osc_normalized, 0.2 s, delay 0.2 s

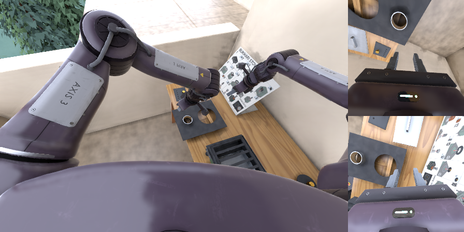R 617 -327 217, 28 24 -93, 66 -75 1, 40. L 498 -32 215, 28 24 -93, -66 75 0, 40. Base. Camera 123 0 756, 50 2 -87, 4 -100 0

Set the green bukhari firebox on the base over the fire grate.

[0.013, 0.007, -0.006, -0.002, 0.004, 0.000, 0.28, 0.013, 0.006, -0.007, -0.002, 0.004, 0.000, 0.27, -0.097, -0.018, -0.051]
